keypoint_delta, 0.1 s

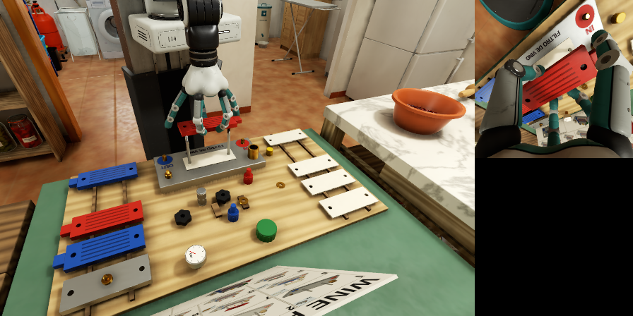R -66 322 535, 1 100 -3, 38 -3 -92, 53, tips 0 -37 146, 89 -29 145, 20 27 146, -20 27 146, -94 -30 143. Base. Camera 481, 2 63 78, 100 -3 0

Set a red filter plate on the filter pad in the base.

R499518500506499487495500514t500523490i500500500m498482494r502482494l500500500 B500500500
